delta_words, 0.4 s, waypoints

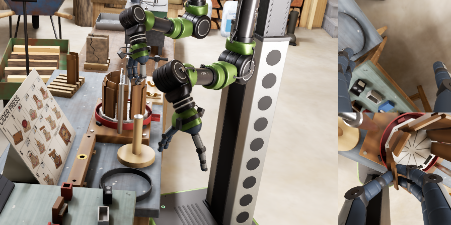R -69 677 1620, -6 100 8, -57 -10 82, 1, tips 0 -9 144, 12 8 146, -12 9 146. L 98 695 1129, 0 100 0, 77 0 -64, 126, tips 0 75 145, 12 -74 147, -12 -74 147. Base. Camera 905, 4 44 90, 100 -8 0

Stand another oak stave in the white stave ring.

R left 1 down 6 away 4 tipaway 0 close 1t500523488i500481490m500482491 L right 0 B500500500
